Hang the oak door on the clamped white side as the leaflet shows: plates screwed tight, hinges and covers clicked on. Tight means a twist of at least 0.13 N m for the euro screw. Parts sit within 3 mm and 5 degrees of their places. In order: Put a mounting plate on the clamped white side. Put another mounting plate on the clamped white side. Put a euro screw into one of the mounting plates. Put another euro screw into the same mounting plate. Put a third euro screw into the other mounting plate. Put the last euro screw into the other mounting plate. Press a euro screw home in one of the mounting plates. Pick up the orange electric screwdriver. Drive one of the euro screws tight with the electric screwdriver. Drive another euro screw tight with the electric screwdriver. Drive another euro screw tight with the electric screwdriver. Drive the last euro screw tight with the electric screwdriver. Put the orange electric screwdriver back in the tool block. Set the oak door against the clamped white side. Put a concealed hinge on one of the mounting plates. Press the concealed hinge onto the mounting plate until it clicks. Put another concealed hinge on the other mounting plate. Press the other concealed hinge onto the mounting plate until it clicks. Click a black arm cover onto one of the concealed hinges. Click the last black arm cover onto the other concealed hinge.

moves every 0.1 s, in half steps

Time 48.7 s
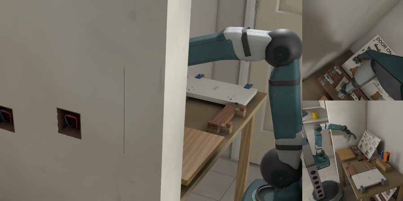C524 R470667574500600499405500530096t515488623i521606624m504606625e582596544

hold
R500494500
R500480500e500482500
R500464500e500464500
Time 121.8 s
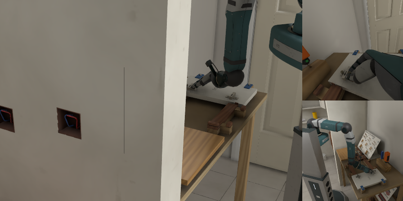C524 R548693716425557533541502591002t515533625i516556625m506544572e580577666

R504500499497500499500
R506500498
R506500498500502500500
R506502498
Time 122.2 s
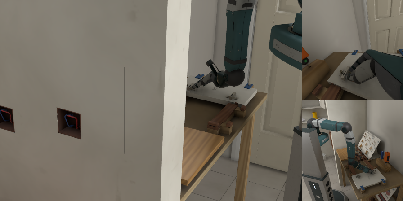C524 R549693716425558533541502591002t515533625i516556625m506544572e581576666

hold
R499502498500500500500
R496502499
R496504501
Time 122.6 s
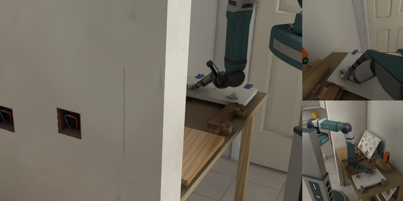C524 R549693715425558533541502591002t515533625i516556625m506544572e581577666

R497504503
R496502501
R496500501
R498500501500500500500
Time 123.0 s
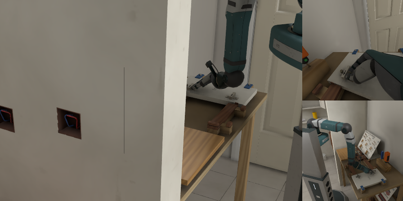C524 R548694716425557532541502591002t515533625i516556625m506544572e580577666

R500498500
R500494500
R500492500
R500492500
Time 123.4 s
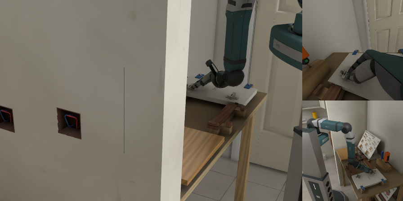C524 R548693716425557532541502591000t516535624i516555625m506544571e580577666

hold
Rt499504500i500498501m500500503
hold
Rt500504500i501496500
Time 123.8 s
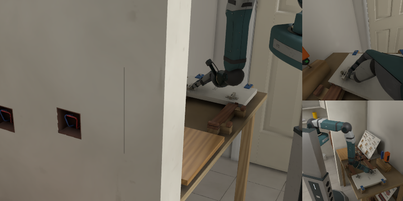C524 R548692716425557532541502591000t515539624i516553626m506544574e580576666

Rt500504500
Rt501500500
R500496500t500501499 B500500500
R500488500t500500499i499500500
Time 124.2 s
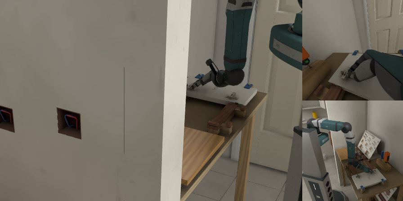C524 R548692716425558532541502591000t515539624i517551626m506544574e580576666

R496478495500498500500t500497500i499505500
R482466476499494498500t500490500i498514500
R466464454499488496500t500492500i499513500
R454480435499484496500t500494500i499509499
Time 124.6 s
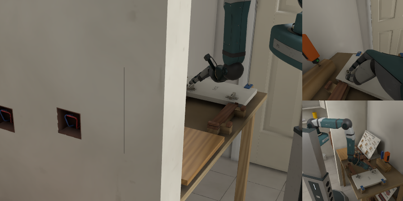C524 R545686711424559529537502593005t515532624i516561626m506544574e578569665

R446496425499482496500
R443504422498480494500
R441504422498478494500
R440504421498478494500
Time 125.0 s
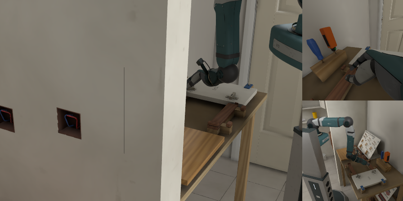C524 R534686695423562517524502597009t515530624i515564626m506544574e568567659

R442502420498476494500
R441502422500476494500
R440504421501476496500
R440504421499476496500
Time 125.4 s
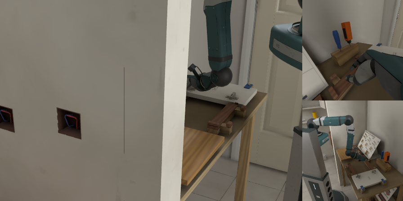C524 R521687675425566503505501600009t515530624i515564626m506544574e558566652

R442504420498476494500
R442504420500474494500
R444508426501476496500
R453518440501480496500
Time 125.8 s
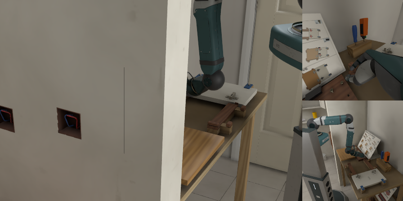C524 R511688661428568491490501599009t515530624i515564626m506544574e549566642

R464528459499486498500
R476532478
R487530492
R493522498500498500500
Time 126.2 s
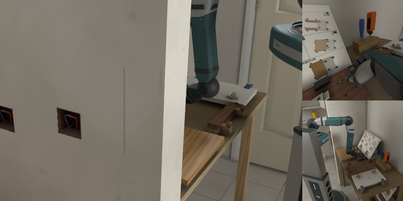C524 R506694655429569487483502599009t515530624i515564626m506544574e545572638

R496516499
R497510499
R500506500
hold
hold
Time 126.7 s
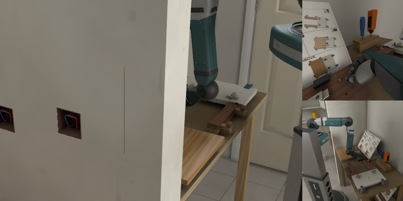C524 R505697655429569486483502598009t515530624i515564625m506544574e545574638

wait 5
Rt500505500i500495500
R498500501
Ri501494500
Rt500504500i501494500
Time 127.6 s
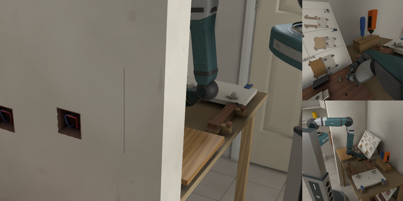C524 R505697655429569486483502598002t515534624i516559626m506544574e545574638

Rt500504500i501494500
Rt500501500i500497499
Rm500500498
hold
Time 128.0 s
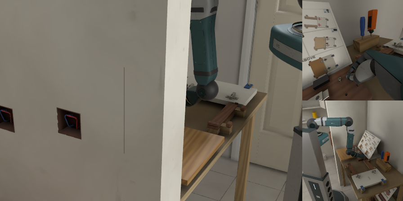C524 R505697655429569486483502598001t515534625i516557626m506544574e545574638

Rt500501499m500500497
hold
hold
hold
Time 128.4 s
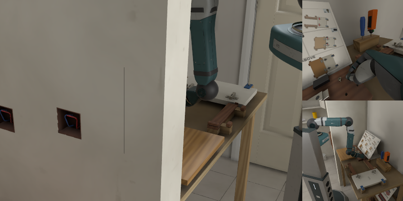C524 R505697655429569486483502598002t515534624i516557626m506544571e545574638

R499496498
R499492498
R500494500
hold
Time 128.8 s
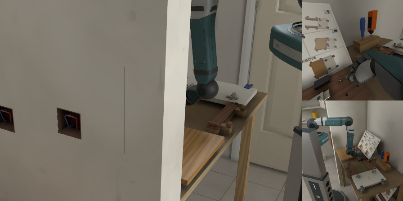C524 R505696655429569486483502598002t515534624i516557626m506544571e545573638

hold
hold
R500494500
R500490500
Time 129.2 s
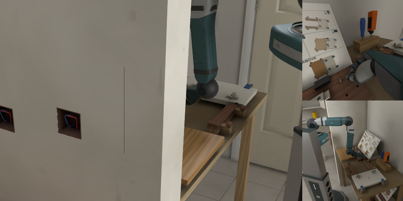C524 R505695655429569486483502598002t515534624i516557626m506544571e545573638

R500488500
R503484501
R517462507500504500500
R535444518500508500500
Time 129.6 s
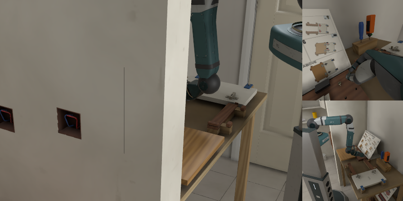C524 R507691656429569487484502599002t515534624i516557626m506544571e546568639

R559458531500514500500
R579484542500520500500
R587500547500522500500
R589502549500524500500
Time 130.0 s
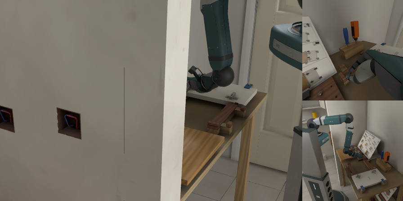C524 R521685665428569496497502600002t515534624i516557626m506544571e553563647

R591502548500524500500
R591500548500526500500
R591500548500526500500
R589500549500526500500
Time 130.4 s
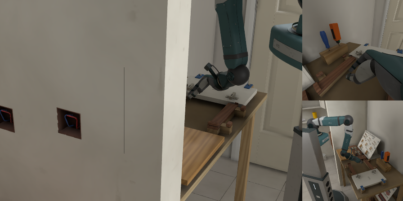C524 R543685676429569511517502598002t515534624i516557626m506544571e565564657

R589502549500526500500
R592502550500526500500
R592500550500526500500
R592500550499526498500
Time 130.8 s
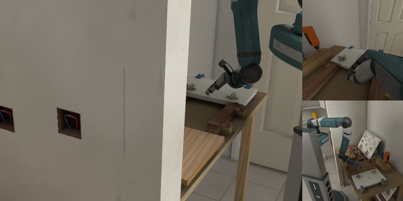C524 R559686686431569523533502594002t515534624i516557626m506544571e579565665

R592500550501526497500
R589502547502524499500
R576506538500520500500
R555512528500516500500
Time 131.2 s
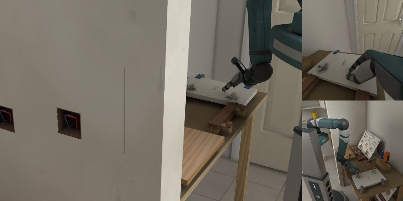C524 R576686696437569534549502587002t515534624i516557626m506544571e593565670

R533518517
R515522506
R505518503
R503510501500500500500
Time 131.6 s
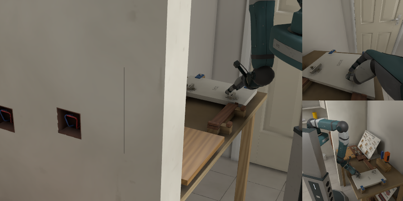C524 R580690699438569537552502585002t515534624i516557626m506544571e596569671

R502504499
hold
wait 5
R500502500
R501504502
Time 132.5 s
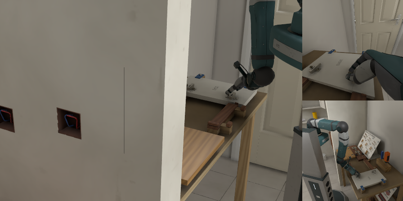C524 R580691698438569537552502585002t515534624i516557626m506544571e596570671

R501506502
R500506500
hold
R502502499
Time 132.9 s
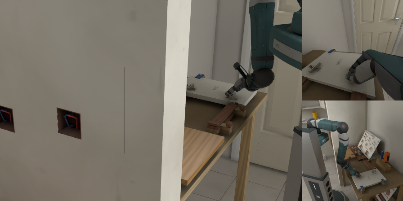C524 R580692699438569537552502585002t515534624i516557626m506544571e596571671

R502502499
hold
hold
R496502501
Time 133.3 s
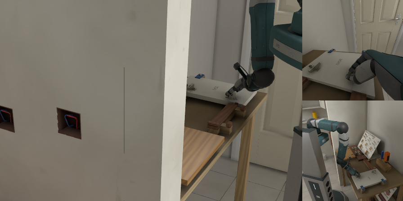C524 R581692699438569537552502585002t515534624i516557626m506544571e596571671

R495502504
R495502504
R495500504
R496502501
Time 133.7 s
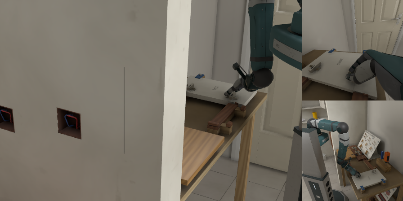C524 R579693699438569536552502585002t515534624i516557626m506544571e595571671

R499502498
R503502497
R503502497
R503504497
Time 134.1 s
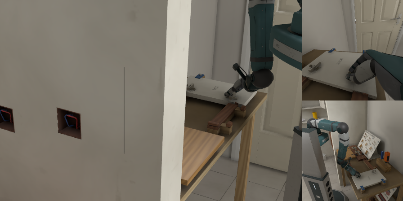C524 R580693699438569536552502585002t515534624i516557626m506544571e596572671

R504504499
R504502499
R503500497
R501496497
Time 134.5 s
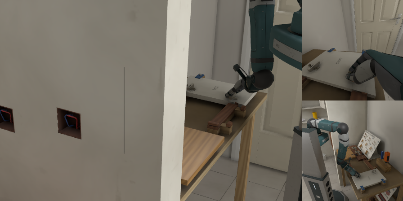C524 R580694699438569537552502585002t515534624i516558626m506544571e596572671

R500494500
R498492501
R500492500
hold
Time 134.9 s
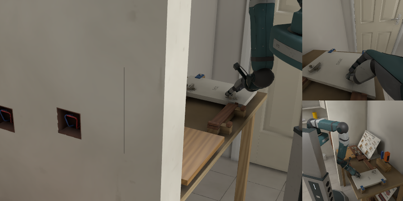C524 R580692699438569537552502585001t515535624i516557626m506544571e596571671

hold
hold
R499490498
R495478497t500498500i500503500m500499501
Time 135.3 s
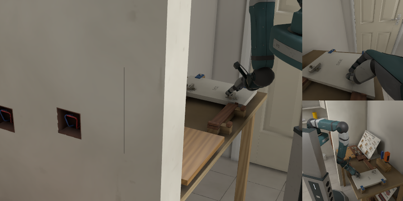C524 R580691699438569537552502585000t515535624i516556625m506544571e596570671

R474466485500494500500t500496500i499506500m500500502
R450464468500486500500t500495500i499508500m500500502
R427476456500480500500m500500502
R414494448500476500500
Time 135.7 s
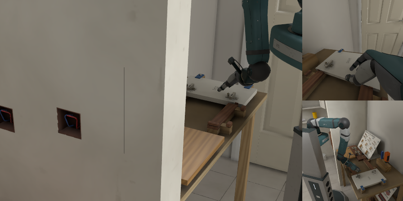C524 R571685693435570531545502590008t515531624i515563625m506544573e589564669

R408504444501472502500
R406506442501472502500
R406504442501472502500
R407504442501472502500
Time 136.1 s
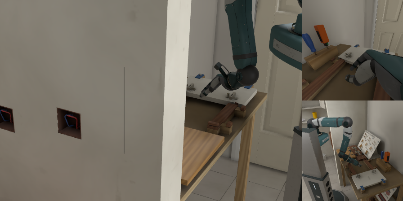C524 R550686679429569516523501597009t515530624i515564625m506544574e573566662

R407504442500472500500
R406504444500472500500
R406504444499472503500
R407504442499474503500
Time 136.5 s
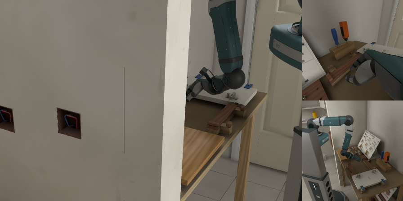C524 R531687666427569502504502600009t515530624i515564625m506544574e559567652

R407502442500474500500
R407502442500474500500
R407504442501474502500
R412506442498476501500
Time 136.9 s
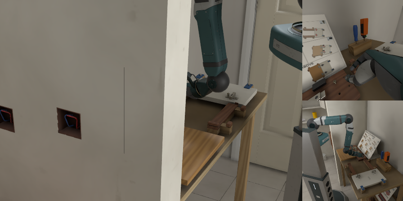C524 R512688654428568488485501599009t515530624i515564625m506544574e548566641

R428516454498482501500
R448526471500488500500
R470530485500492500500
R483530493
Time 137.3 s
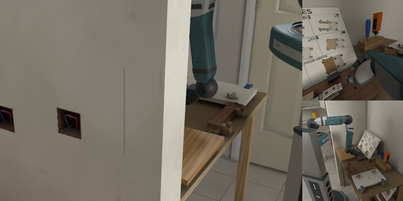C524 R502693648429568482477502597009t515530624i515564625m506544574e542570634

R492524496
R497518497
R498510501
R498506501
